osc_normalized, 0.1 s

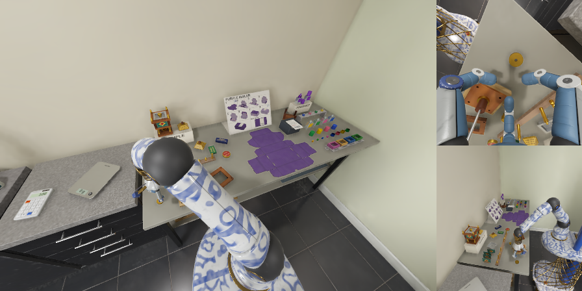R 436 307 80, -1 -1 -100, 99 16 -1, 46, tips 0 -32 132, 27 15 132, -27 15 132. Base. Camera 18 129 759, 68 -19 -70, -27 -96 0

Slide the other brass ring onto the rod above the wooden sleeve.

[-0.002, 0.040, -0.075, -0.002, 0.005, 0.002, 0.35, 0.000, 0.000, 0.000, 0.000, 0.000, 0.000, 0.000, 0.000, 0.000, 0.000, 0.000, 0.000]
